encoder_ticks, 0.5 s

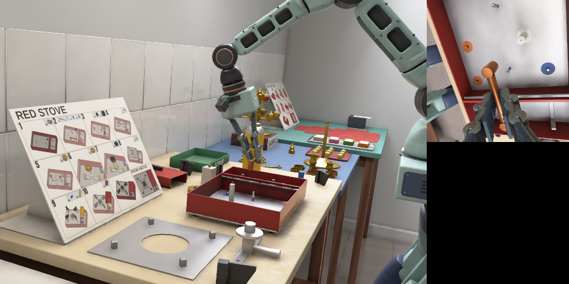R joints -10 39 5 90 -8 72 -77, 473 81 964, -32 -16 -93, 94 6 -34, 11. Torso joints 385. Base. Camera 112 1275 1236, 37 -91 -19, -92 -39 8
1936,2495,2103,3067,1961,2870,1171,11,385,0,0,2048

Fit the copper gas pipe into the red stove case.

1935,2496,2103,3066,1961,2870,1172,0,385,0,-47,2047
